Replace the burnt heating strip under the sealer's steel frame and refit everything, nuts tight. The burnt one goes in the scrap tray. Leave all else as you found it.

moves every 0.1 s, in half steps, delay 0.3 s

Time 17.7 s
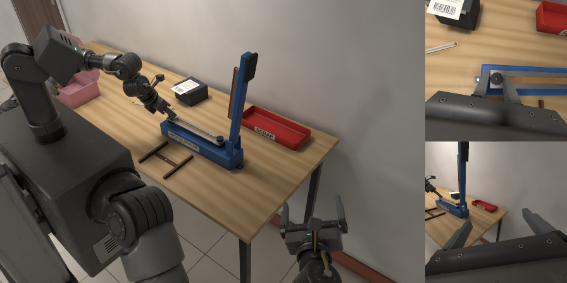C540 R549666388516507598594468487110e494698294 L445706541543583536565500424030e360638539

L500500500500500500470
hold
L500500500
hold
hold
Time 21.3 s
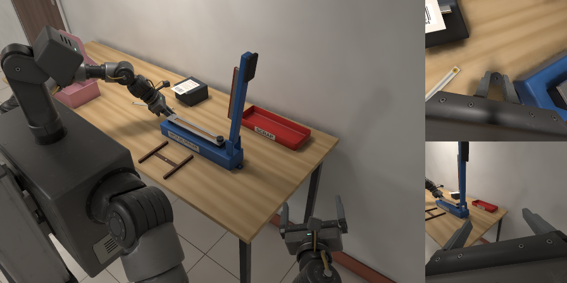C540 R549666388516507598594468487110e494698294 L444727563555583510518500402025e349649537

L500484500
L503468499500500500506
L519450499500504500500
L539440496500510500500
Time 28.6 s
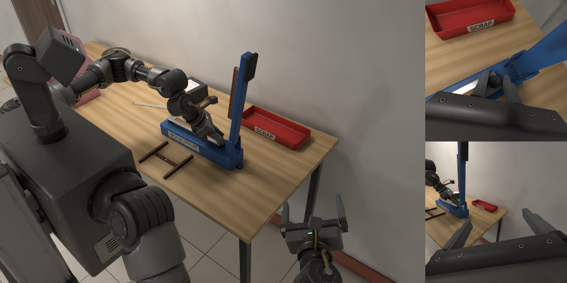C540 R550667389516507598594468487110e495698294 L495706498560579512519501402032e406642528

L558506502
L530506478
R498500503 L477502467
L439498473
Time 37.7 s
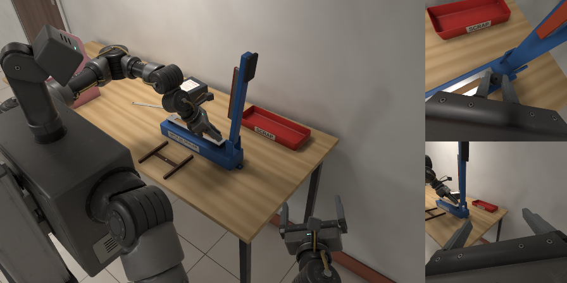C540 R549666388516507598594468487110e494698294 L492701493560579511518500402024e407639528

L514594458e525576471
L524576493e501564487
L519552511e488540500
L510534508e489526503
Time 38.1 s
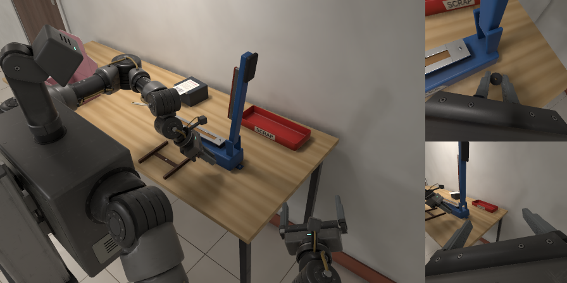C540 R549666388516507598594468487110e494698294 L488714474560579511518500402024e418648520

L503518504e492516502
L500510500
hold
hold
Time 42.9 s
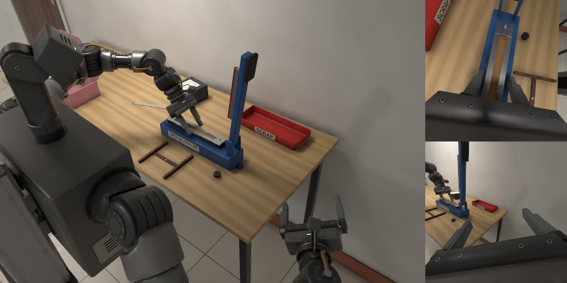C540 R549666388516507598594468487110e494698294 L470709518544582464436500424045e379641538

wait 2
L498490499
L498480499
L498464499
L497458496
L483464481
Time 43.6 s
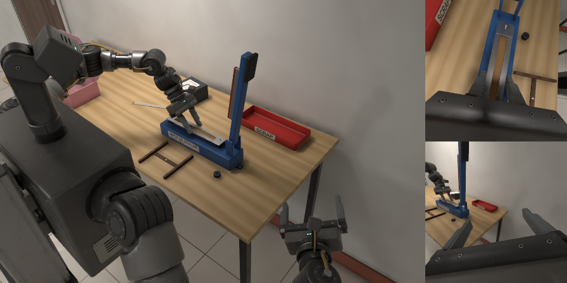C540 R549666388516507598594468487110e494698294 L470709518544582464436500423041e379641538

L465480464
L446508445
L437538433
L436566430
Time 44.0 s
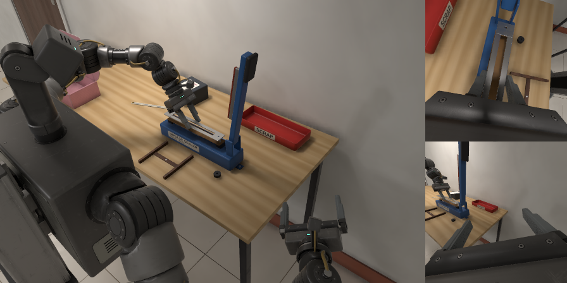C540 R549666388516507598594468487110e494698294 L468702516543582464436500423041e377637538

L444578439
L460576457
L475566475
L490550490
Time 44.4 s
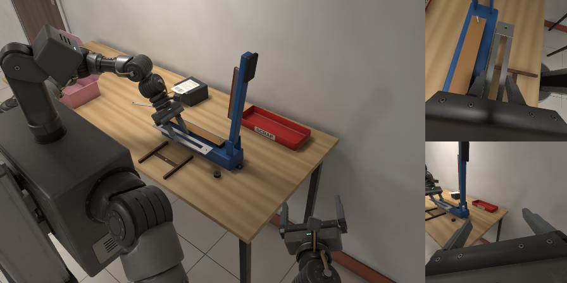C540 R549666388516507598594468487110e494698294 L457710504544582464436501423041e367642539

L497538496
L500524500
L500514500
hold
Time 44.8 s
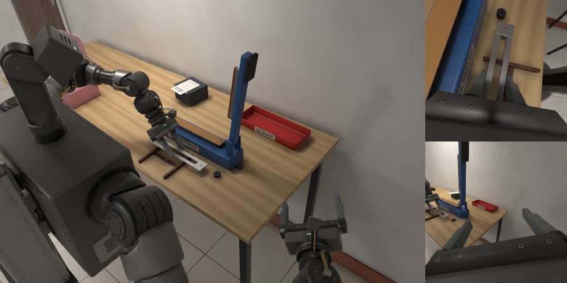C540 R549666388516507598594468487110e494698294 L453722499544582463436500424041e363651538

hold
hold
L500502500500500500513
hold
hold
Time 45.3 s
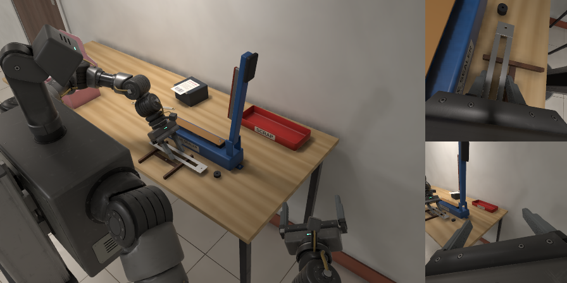C540 R549666388516507598594468487110e494698294 L453725499544582463436500423041e364653538

hold
L500496500
L498484499
L500466500500500500496
L508444507
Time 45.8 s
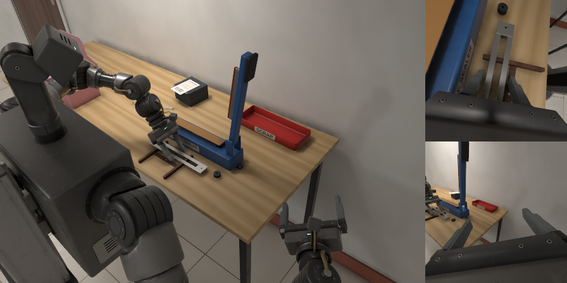C540 R549666388516507598594468487110e494698294 L453725499544582463436500423054e364653538

L519424515
L540406531e533438507
L558398544e548430504
Re500500500 L576402556e564430499
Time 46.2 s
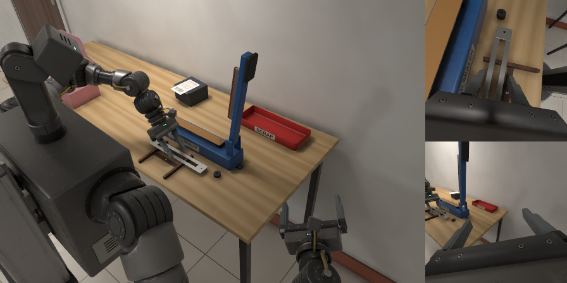C540 R549666388516507598594468487110e494698294 L453720499544582463436500423050e364650538

L580416558
L568440551
L550456537
L527480522
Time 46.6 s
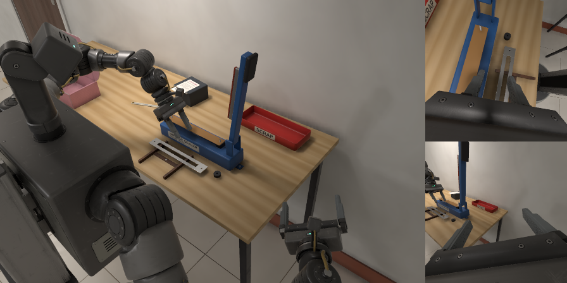C540 R549666388516507598594468487110e493697294 L461704506544582463436500424050e371638539

hold
hold
hold
L496518503
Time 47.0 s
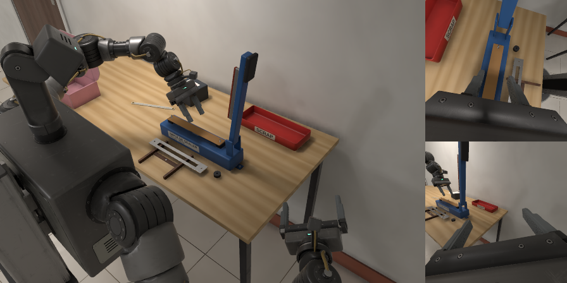C540 R549666388516507598594468487110e494698294 L473692515543582463436500424050e381632537

L493536505
L488560509
L484572512
L484570512
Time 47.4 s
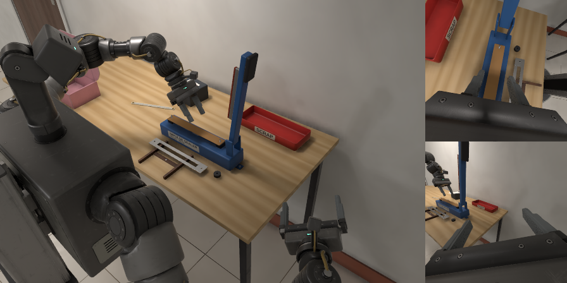C540 R549666388516507598594468487110e494698294 L473694515543582463435500424050e381632537

L488556509
L494532506
L496516503
hold
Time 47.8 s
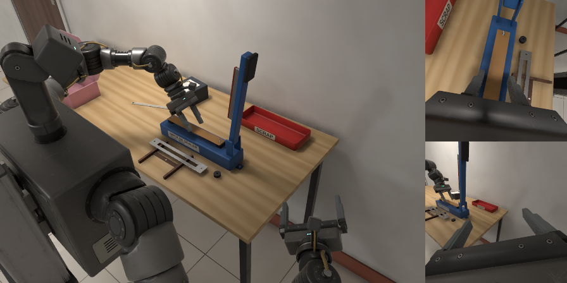C540 R549666388516507598594468487110e494698294 L471705517543582463436500424050e379639538

hold
hold
L500500500500500500472
hold
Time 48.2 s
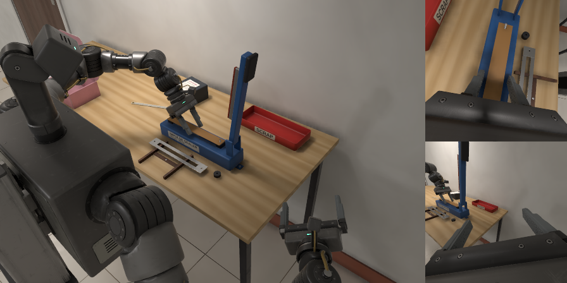C540 R549666388516507598594468487110e494698294 L470710518544582463436500424050e379641538

hold
hold
hold
hold
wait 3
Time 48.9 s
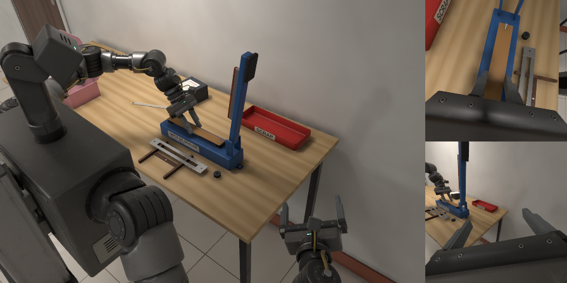C540 R549666388516507598594468487110e494698294 L470710518544582463436500423035e379641538

hold
L498490499
L498478499
L498462499
L496458495
L482464479
L463482459
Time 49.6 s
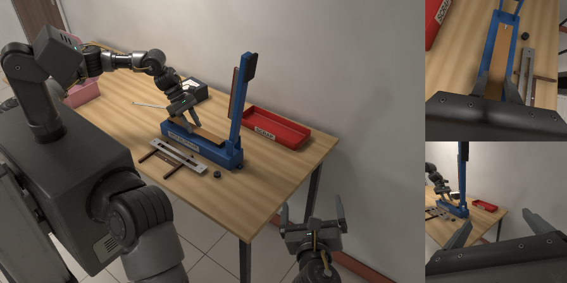C540 R549666388516507598594468487110e494698294 L470709518544582463436500423035e378641538

L441504433
L426524418
L418540409
L418550409
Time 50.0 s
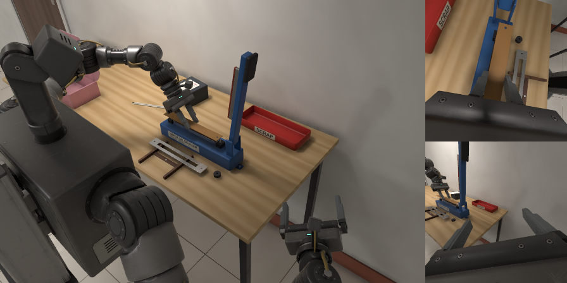C540 R549666388516507598594468487110e494698294 L467702514544582464436500423035e375638538

L421558411e449536497
L428562419
L444558437
L462554456
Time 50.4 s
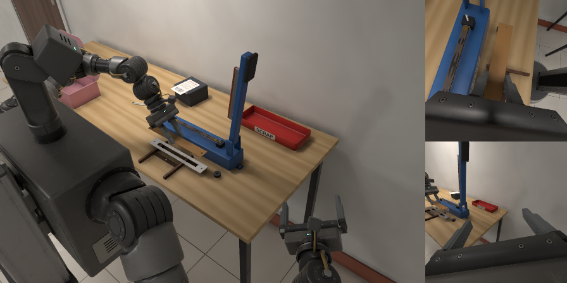C540 R549666388516507598594468487110e494698294 L454707500544582464436501423035e363644539

L480546478
L491538491
L498526499
L499514502
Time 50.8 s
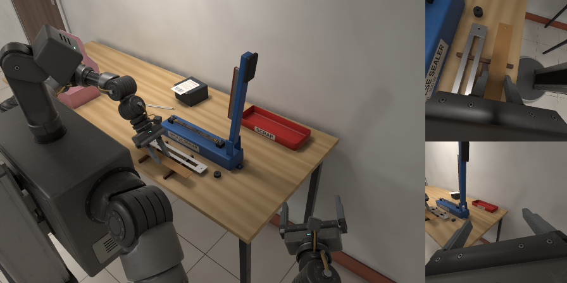C540 R549666388516507598594468487110e494698294 L441720485544582463436500424035e356651538

hold
hold
hold
L502500501500500500515
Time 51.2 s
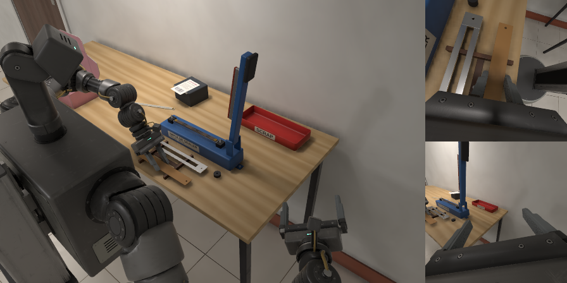C540 R549666388516507598594468487110e494698294 L440725484544582463436500424035e356655537

hold
hold
hold
L498498499
L498486499
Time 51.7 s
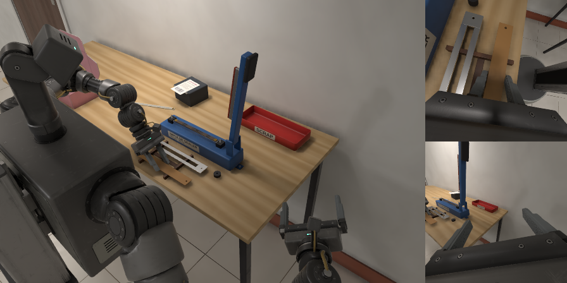C540 R549666388516507598594468487110e494698294 L440725484544582463436500424046e356655537

L502468501502500501478
L516452513
L533442527
L555434549
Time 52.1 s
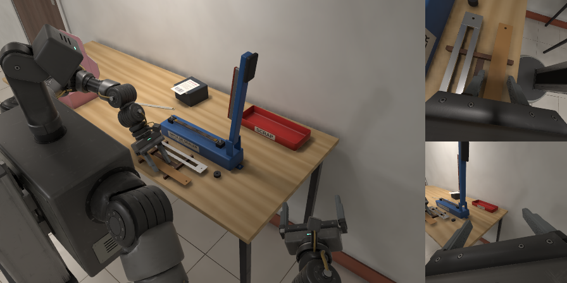C540 R549666388516507598594468487110e494698294 L440725484544582463436500424050e356655537

L573426563
L585428574e559442505
L590432577
L592440581500500500500
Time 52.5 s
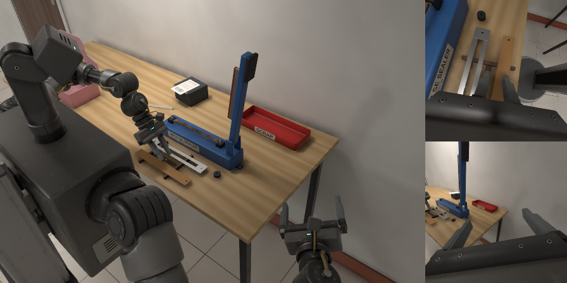C540 R549666388516507598594468487110e494698294 L445714489543583464436500424028e359648538

L592448578
L577470568
L560490552
L532512529
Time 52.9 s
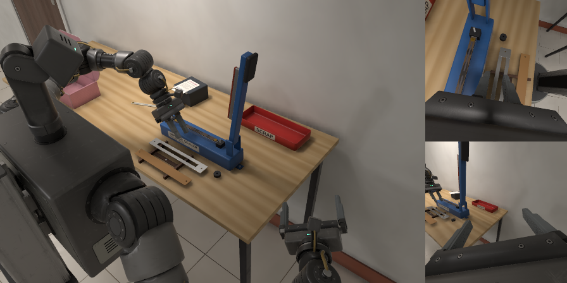C540 R549666388516507598594468487110e494698294 L462701504543583463435500424028e371638539

L512522511
hold
L498508499
hold
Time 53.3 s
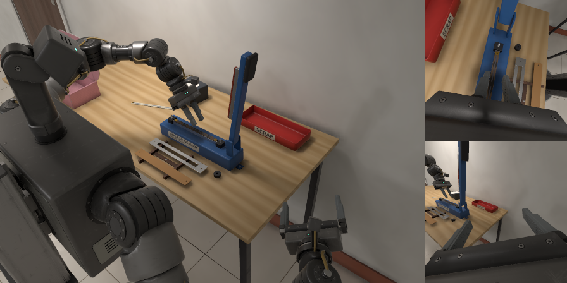C540 R549666388516507598594468487110e494698294 L475698514543582463435500424028e382635537

hold
L500516500
L500532500
L498544499
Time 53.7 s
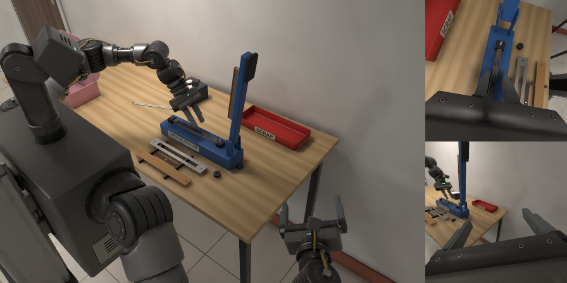C540 R549666388516507598594468487110e494698294 L475700514543582464435500424028e383636537

L500540500
L498530499
L500516500
hold
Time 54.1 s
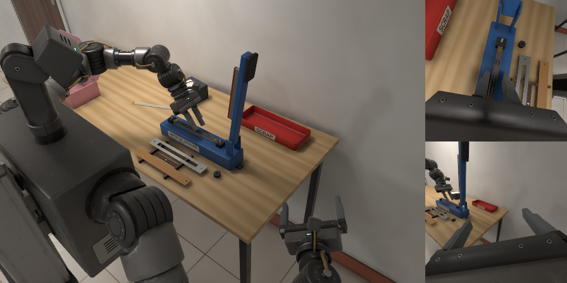C540 R549666388516507598594468487110e494698294 L475704514543583464435500424028e383639537

hold
hold
L500500500500500500472
hold
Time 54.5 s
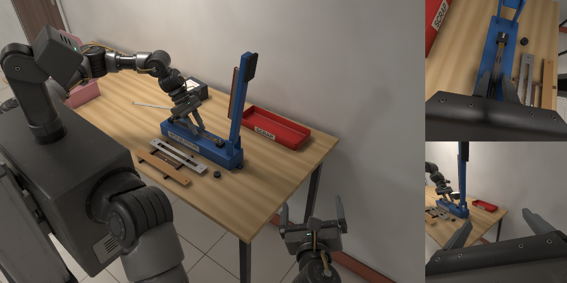C540 R549666388516507598594468487110e494698294 L475709514543582464435500424028e383641537

hold
hold
hold
hold
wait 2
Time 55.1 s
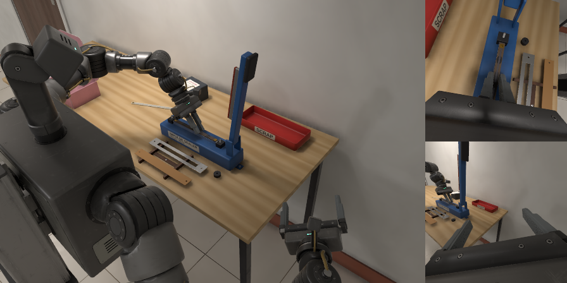C540 R549666388516507598594468487110e494698294 L475709514543582464435500424013e383641537

L498486499
L501472503
L508454518503496499500
L519448540506490497500
L531450568510484494500
L538458585511480492500
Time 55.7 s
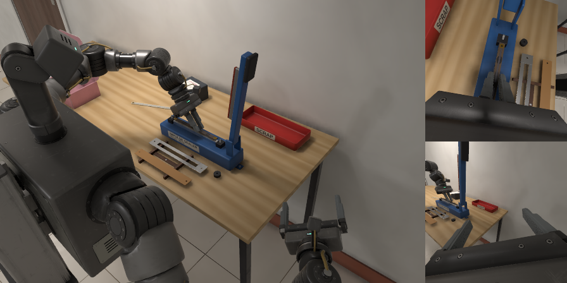C540 R549666388516507598594468487110e494698294 L475707514543583464435500424012e383640537

L535468581511482492500
L527476563508488493500
L514486533
L505494512
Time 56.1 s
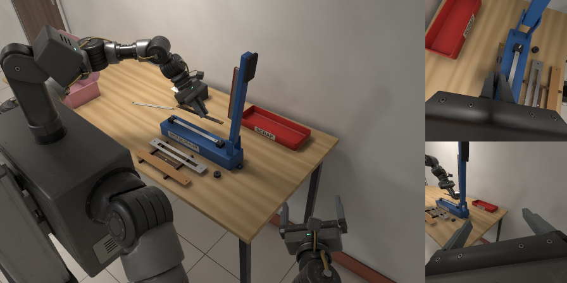C540 R549666388516507598594468487110e494698294 L481697527550583473444507417012e384635536

hold
hold
B503500495
B512500482
B524499464
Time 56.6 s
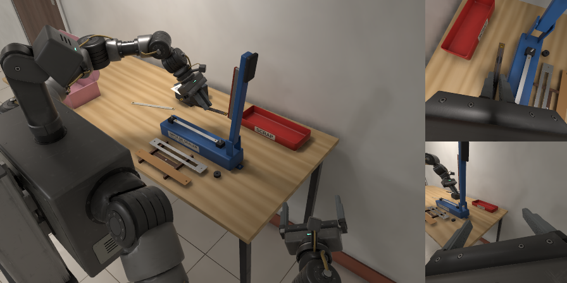C540 R549666388516507598594468487110e494698294 L483695533552582477447511416012e386633536

R506504501 L508504502 B534498449
R507504499 L511506501 B541498440
B542498439
R499500497 B538498444
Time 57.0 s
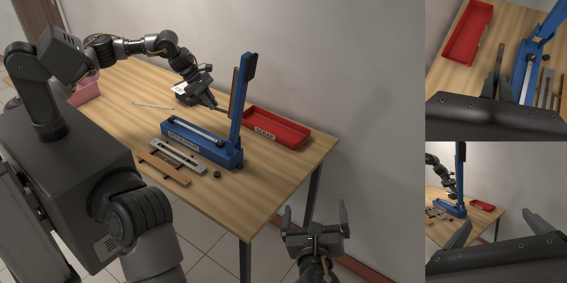C540 R551666383522507597593467482110e492698292 L493694532552582475443511419012e397633540

B530499453
R497498498 B519499472
L493496501
R495496504 L492496502
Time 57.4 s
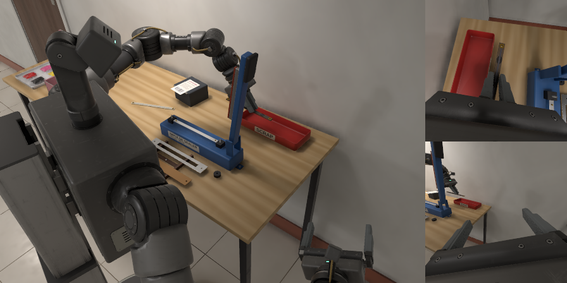C540 R562667368538507592588468466110e486698289 L531695524546582466429510430012e436633549

hold
hold
hold
hold
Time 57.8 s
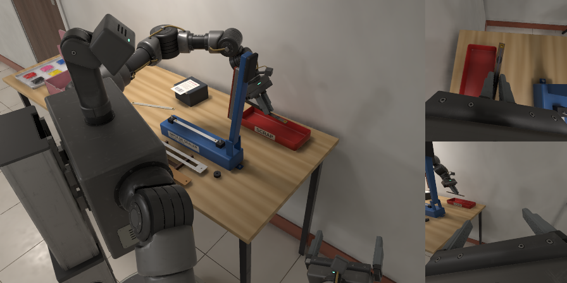C540 R564667364542507590587468462110e485698288 L540695522544582464426510433012e447633550

hold
hold
hold
hold
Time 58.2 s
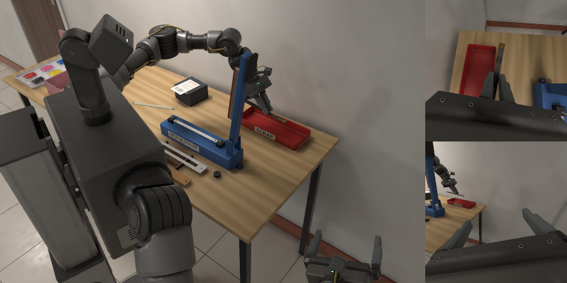C540 R564667364543507590587468462110e485698288 L540695521544582464426510433012e447633550

L510518510501498498500
L520536522502494497500
L532564538505490496500
L539576549506486494500
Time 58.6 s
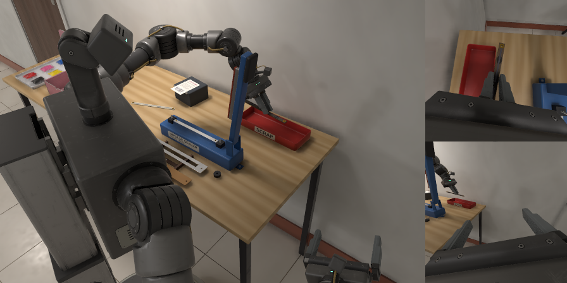C540 R564666364543507590587468462110e485698288 L540695521544582464426511433012e447633550

L537574545506486494500
L529556534506490494500
L514530519505494496500
L505512507
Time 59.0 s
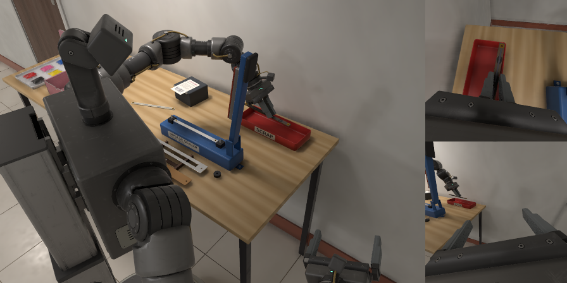C540 R564666364543507590587468462110e485698288 L545705527548582468430514430012e450639548

hold
hold
L501522498
L503544499
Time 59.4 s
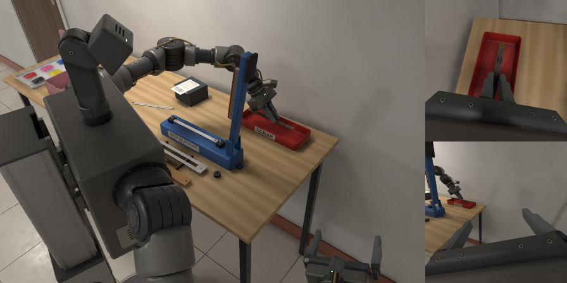C540 R564666364543507590587468462110e485698288 L549713532552581473434517427012e452643547

L501562498
L503558499
L503542499
L501522498
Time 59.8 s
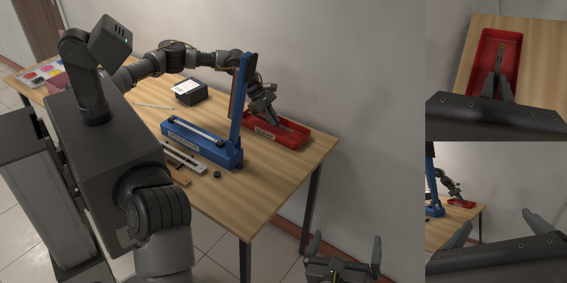C540 R564666364543507590587468462110e485698288 L549718532551581473434517427012e452646546

hold
hold
hold
L500500500500500500510
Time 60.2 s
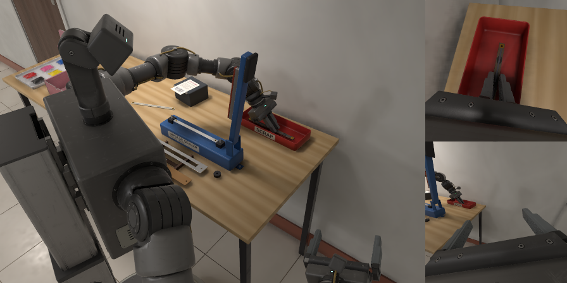C540 R564666364543507590587468462110e485698288 L550725532552581473434518427012e454650545

hold
hold
hold
L499498502
L499488502
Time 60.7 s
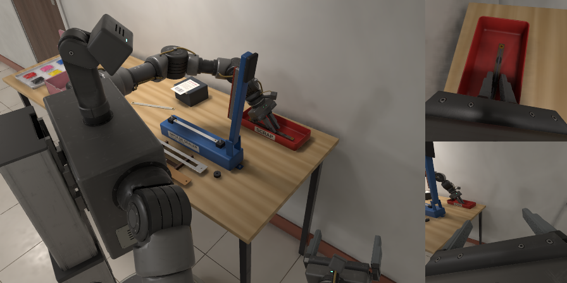C540 R564666364543507590587468462110e485698288 L550725531552581473434518427023e454651545

L500472500
L500456500
L496448500500500500508
L469452499499498502500
